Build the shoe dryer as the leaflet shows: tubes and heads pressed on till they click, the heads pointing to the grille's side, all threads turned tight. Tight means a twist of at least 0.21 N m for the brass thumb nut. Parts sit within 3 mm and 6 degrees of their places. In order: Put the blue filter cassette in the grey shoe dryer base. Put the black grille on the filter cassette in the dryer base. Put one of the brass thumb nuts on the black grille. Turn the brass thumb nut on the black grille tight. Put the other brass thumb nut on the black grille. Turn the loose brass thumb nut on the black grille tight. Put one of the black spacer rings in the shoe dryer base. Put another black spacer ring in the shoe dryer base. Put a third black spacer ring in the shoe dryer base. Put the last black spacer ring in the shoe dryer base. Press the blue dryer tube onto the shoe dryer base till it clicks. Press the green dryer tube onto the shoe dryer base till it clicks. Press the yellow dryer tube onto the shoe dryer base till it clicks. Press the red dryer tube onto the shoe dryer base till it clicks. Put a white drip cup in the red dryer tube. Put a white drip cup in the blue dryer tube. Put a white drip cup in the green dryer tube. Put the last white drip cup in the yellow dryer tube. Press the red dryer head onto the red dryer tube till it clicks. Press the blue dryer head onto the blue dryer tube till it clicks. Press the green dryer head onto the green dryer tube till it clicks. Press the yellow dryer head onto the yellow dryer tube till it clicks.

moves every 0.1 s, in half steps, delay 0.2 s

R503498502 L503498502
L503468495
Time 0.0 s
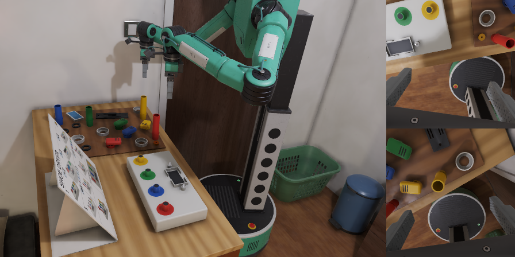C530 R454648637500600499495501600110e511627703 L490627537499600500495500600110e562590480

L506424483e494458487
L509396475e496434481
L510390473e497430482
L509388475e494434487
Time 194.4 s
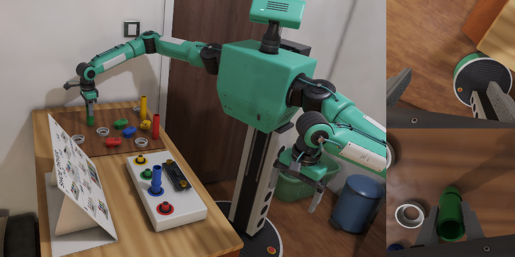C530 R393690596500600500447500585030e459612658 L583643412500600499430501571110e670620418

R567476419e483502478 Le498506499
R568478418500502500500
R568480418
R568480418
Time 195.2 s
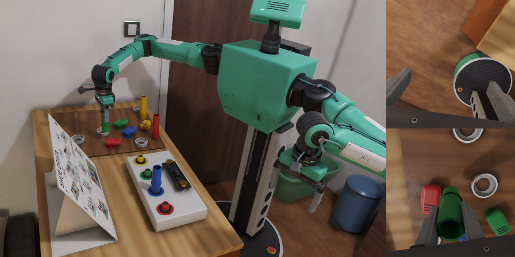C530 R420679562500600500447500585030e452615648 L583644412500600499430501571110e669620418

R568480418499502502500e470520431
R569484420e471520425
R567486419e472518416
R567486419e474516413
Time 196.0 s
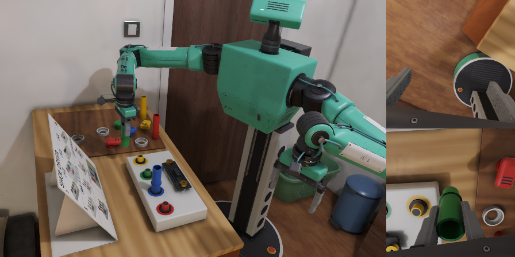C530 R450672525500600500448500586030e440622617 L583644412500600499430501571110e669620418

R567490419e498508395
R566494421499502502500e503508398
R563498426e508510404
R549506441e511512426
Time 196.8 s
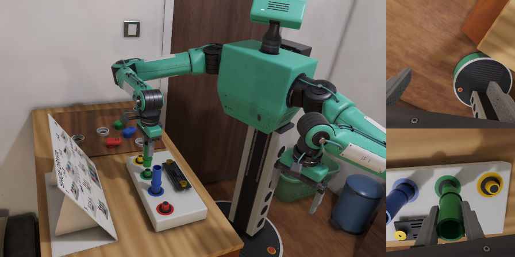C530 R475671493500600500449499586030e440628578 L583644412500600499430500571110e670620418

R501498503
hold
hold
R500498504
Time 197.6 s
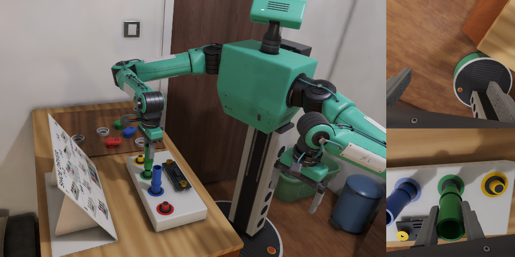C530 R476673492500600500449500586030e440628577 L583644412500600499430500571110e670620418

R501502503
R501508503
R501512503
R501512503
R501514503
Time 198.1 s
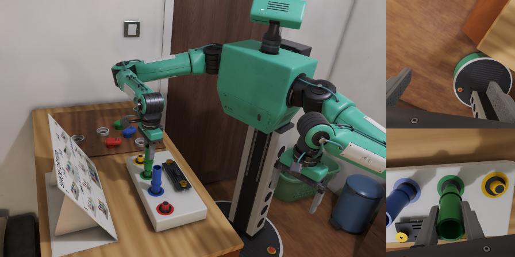C530 R476674492500600500449500586030e441629577 L583644412500600499430500571110e670620418

R501516503
R501518503
R501520503
R501520503
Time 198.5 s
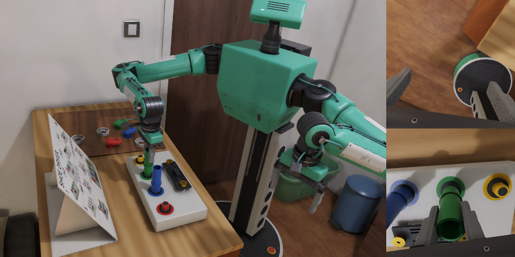C530 R476678492500600500449500586030e441630578 L583644412500600499430500571110e670620418

R501520503
R501518503
R501524503
R501528503
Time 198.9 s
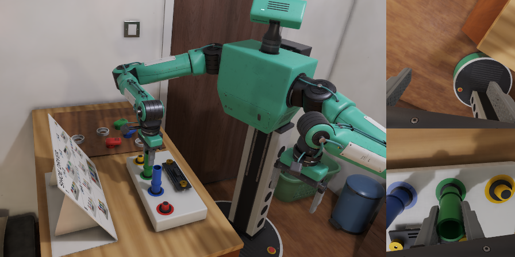C530 R476681492500600500449500586030e441632578 L583643412500600499430501571110e670620418

R501530503
hold
hold
hold
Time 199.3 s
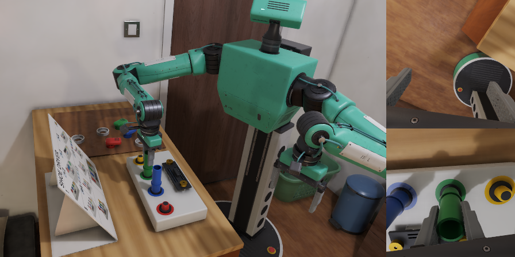C530 R475681492500600499449501586030e441632578 L583644412500600499430501571110e669620418

hold
R505516503
R505504503
R506498501
R506494501
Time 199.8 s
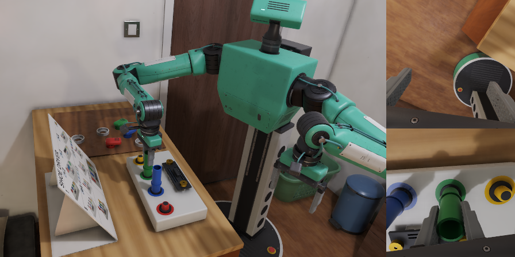C530 R475681492500600499449501586030e441632579 L583644412500600499430501571110e669621418

hold
hold
hold
R504494500502500501518
hold
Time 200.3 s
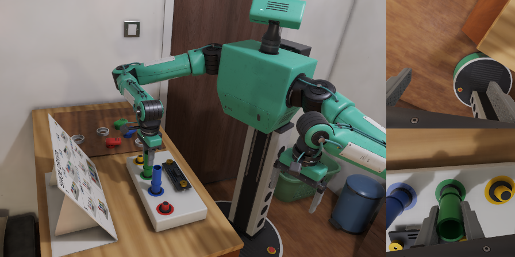C530 R475681492500600499449501586030e441632579 L583644412500600499430501571110e670620418

hold
hold
hold
hold
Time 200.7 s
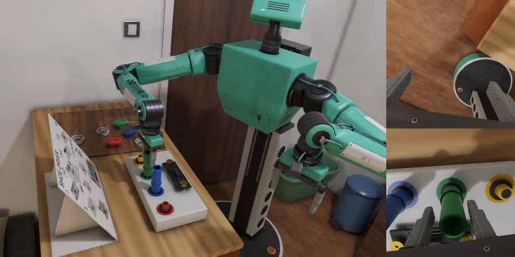C530 R476680492500600500449500586048e441632578 L583644412500600499430500571110e670620418

hold
hold
R500470504
R500440507e493468496
R499426509
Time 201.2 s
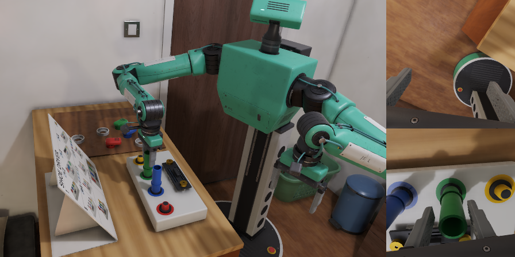C530 R476680492500600500449500586048e441632578 L583644412500600499430501571110e670620418

R498430518
R492454542
R488478568501498498508
R484494589
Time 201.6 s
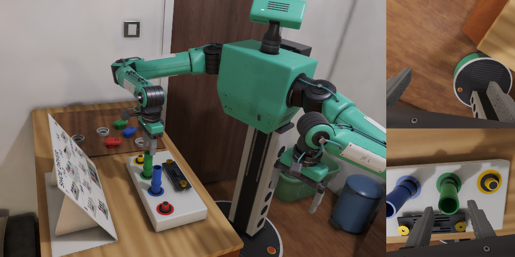C530 R476666494499600500449500586048e440625578 L583644412500600499430500571110e670620418

R484500601
R484504605
R484504605500498500500
R484504605
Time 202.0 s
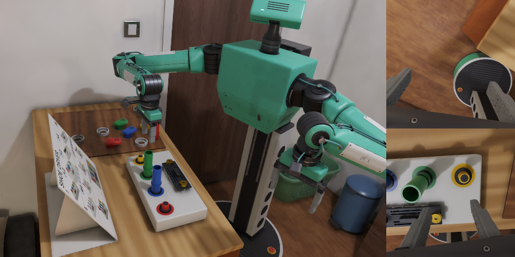C530 R473664511500600500448500586056e438624596 L583644412500600499430500571110e670620418

R485504604e521478613
R485504604e529472615
R485504604501498498500
R484504605
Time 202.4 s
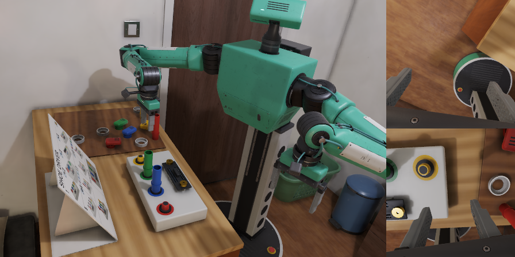C530 R469665534500600500448500585056e441620622 L583644412500600499430500571110e670620418

R485504604
R486504602
R485504604
R486504602501498498500
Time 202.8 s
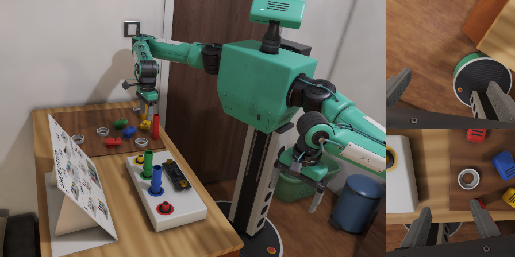C530 R465666556500600500447500585056e452613649 L583644412500600499430501571110e670620418

R486504602
R486504602500498500500e596454577
R486504602
R486504602
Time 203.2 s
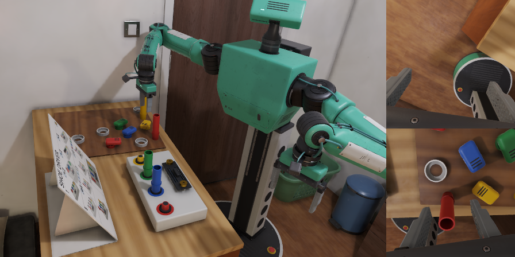C530 R462667579500600500446500584056e471602671 L583644412500600499430501571110e669620418

R484504601
R484504601501498498500e592464539
R484504601e587472531
R485506599e579476524
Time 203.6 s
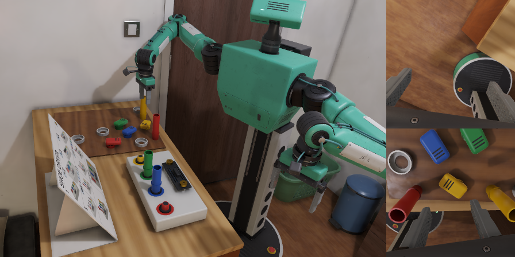C530 R458669601500600499445500584056e494592685 L583643412500600499430501571110e669621418

R487508593e568478516
R490516572500498500500e544486509
R494522548
R497514524
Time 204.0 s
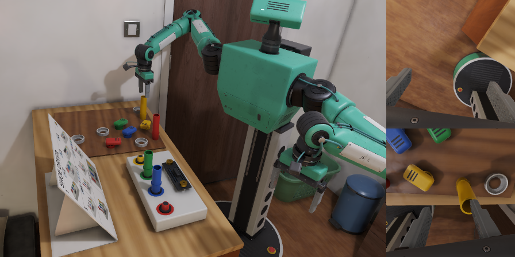C530 R454670623500600500445500583056e511586690 L583643412500600499430501571110e669621418

R499504509
hold
hold
hold
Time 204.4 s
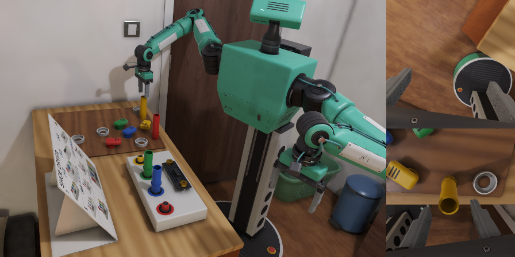C530 R453674630500600500444500583056e515585691 L583644412500600499430501571110e669621418

hold
hold
R501500498
hold
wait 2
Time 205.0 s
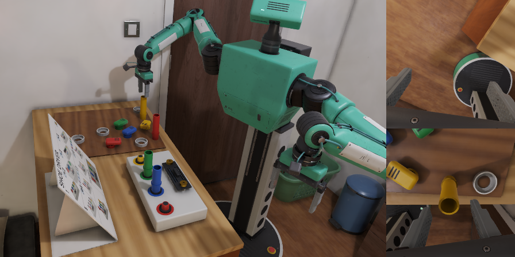C530 R453674629500600500444500583056e514585691 L583644412500600499430501571110e669621418

R503530499
R504560498
R502560497
R501542498e481512500
R502524501
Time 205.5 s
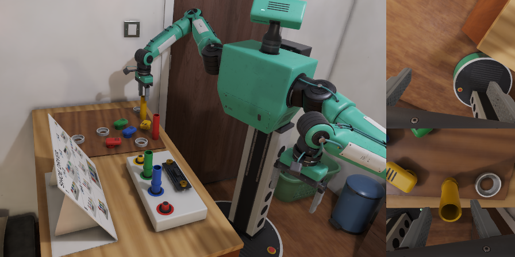C530 R453680629500600500444500583056e511586690 L583644412500600499430501571110e669621418

R503510502
hold
hold
R500498500500500500460
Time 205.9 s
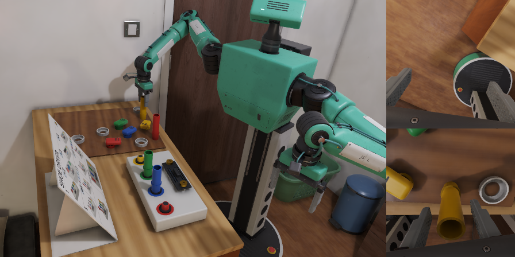C530 R453687629500600500444500583056e508588690 L583644412500600499430501571110e669620418

R500498500500500500460
R502498501500500500460
R502498501500500500469
hold
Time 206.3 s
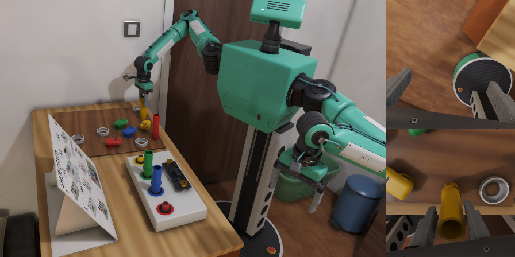C530 R453687629500600500444500583031e508588689 L583644412500600499430501571110e669620418

hold
R501472494
R503446483
R507434462
R509436440e484512499
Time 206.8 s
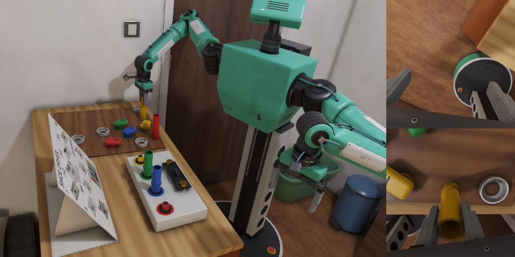C530 R453685628500600500444500583031e508587690 L583644412500600499430501571110e669620418

R511456422
R510474412499502502500
R510486405
R512490401500500500500
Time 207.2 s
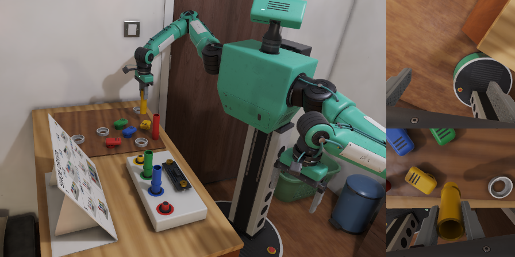C530 R455672616500600500444500583031e504589689 L583644412500600499430501571110e669621418

R513490400
R512488399
R512488399499500502500
R512490399
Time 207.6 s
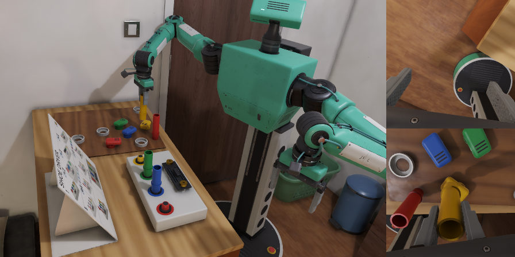C530 R457670594500600500445500583031e484596680 L583644412500600499430501571110e669621418

R512490399
R512488399
R513488397499502502500
R514488398e427538390
